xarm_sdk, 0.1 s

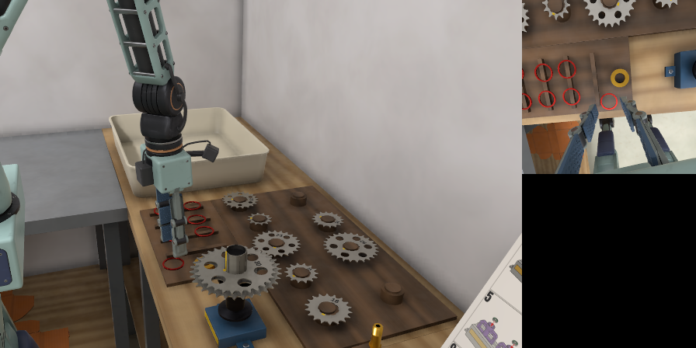R 347 69 68, 5 2 -100, 15 -99 -1, 49. Base. Camera 171 -753 574, 36 84 -41, 93 -38 3
arm.set_servo_cartesian([346.8, 69.0, 68.5, -179.2, -3.1, 8.5])
arm.set_gripper_position(303)
base.move(0.0, 0.0, 0.0)

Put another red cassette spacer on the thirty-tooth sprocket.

arm.set_servo_cartesian([347.1, 70.9, 67.5, -179.3, -5.7, 25.0])
arm.set_gripper_position(300)
base.move(0.0, -0.1, 0.0)
